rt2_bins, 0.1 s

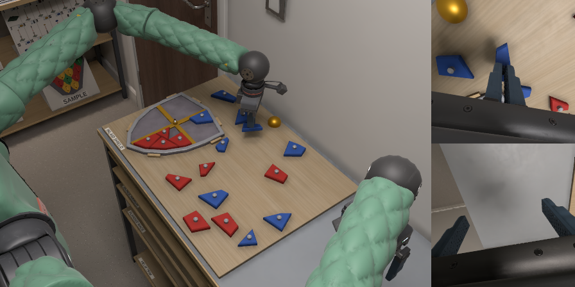R 622 -581 272, 0 0 -100, 0 100 0, 110. L 819 4 86, 0 0 -100, -79 -61 0, 6. Base. Camera 82 -834 1084, 42 58 -70, 81 -59 -1

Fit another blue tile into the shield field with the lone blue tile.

0 128 128 128 128 128 128 0 120 139 129 128 127 99 255 128 128 128
